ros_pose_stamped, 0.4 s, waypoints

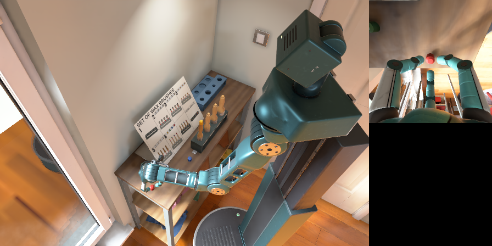R 458 -187 44, 0 0 -100, -30 95 0, 33, tips 0 -25 152, 22 13 152, -22 12 153. Base. Camera 406 433 1233, -11 -63 -77, -99 16 1
pose: {position: {x: 0.4580, y: -0.1867, z: 0.0440}, orientation: {x: 0.153, y: -0.988, z: -0.002, w: 0.001}}
gripper: {position: 0.0333}
thumb: {thumb_x: 0.0000, thumb_y: -0.0248, thumb_z: 0.1524}
index: {index_x: 0.0217, index_y: 0.0125, index_z: 0.1523}
middle: {middle_x: -0.0216, middle_y: 0.0125, middle_z: 0.1527}
base: {forward: 0.0000, left: 0.0000, turn_left: 0.000}

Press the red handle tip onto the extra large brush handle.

pose: {position: {x: 0.4581, y: -0.1866, z: 0.0184}, orientation: {x: 0.152, y: -0.988, z: -0.001, w: 0.000}}
gripper: {position: 0.0331}
thumb: {thumb_x: 0.0000, thumb_y: -0.0249, thumb_z: 0.1524}
index: {index_x: 0.0212, index_y: 0.0122, index_z: 0.1522}
middle: {middle_x: -0.0220, middle_y: 0.0121, middle_z: 0.1527}
